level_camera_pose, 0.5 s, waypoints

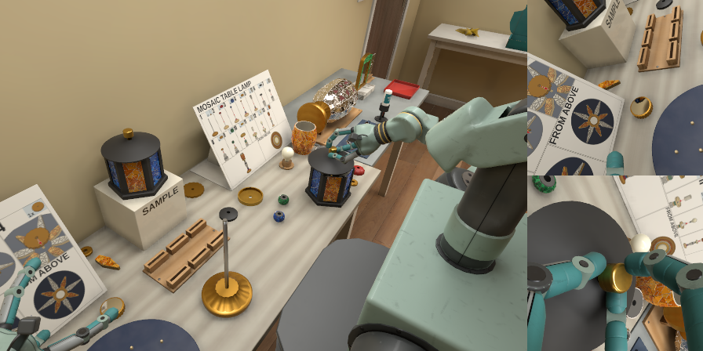R 237 581 907, -70 61 37, 13 -40 91, 20, tips 0 -17 146, 15 9 145, -17 11 146. L -303 529 326, 13 30 94, 99 2 -14, 142, tips 0 82 147, 71 -41 147, -71 -41 147. Base. Camera 767, 3 60 80, 100 -4 0
R559645477430561537513460591020t500500500i500500500m500500500 L424632331513530594599502486142t500500500i500500500m500500500 B500500500

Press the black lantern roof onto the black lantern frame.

R563648480430560540517460590005t500516492i481489488m521486487
